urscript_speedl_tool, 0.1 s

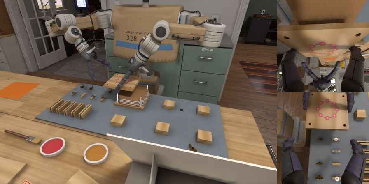R -184 353 808, 59 79 -18, -31 1 -95, 126, tips 0 -86 139, 0 85 140. L -71 373 757, -54 82 18, -30 0 -95, 126, tips 0 81 142, 0 -81 142. Base. Camera 482, 0 50 87, 100 0 0

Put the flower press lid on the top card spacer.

speedl(in_tool([0.018, -0.009, 0.006, 0.00, 0.00, 0.00]), a=5) # right
rq_move(0) # right
set_thumb([0.000, 0.000, 0.000]) # right
set_index([0.000, 0.000, 0.000]) # right
speedl(in_tool([0.012, -0.009, -0.013, 0.00, 0.00, 0.00]), a=5) # left
rq_move(0) # left
set_thumb([0.000, 0.000, 0.000]) # left
set_index([0.000, 0.000, 0.000]) # left
set_base([-0.134, 0.145, -0.01])
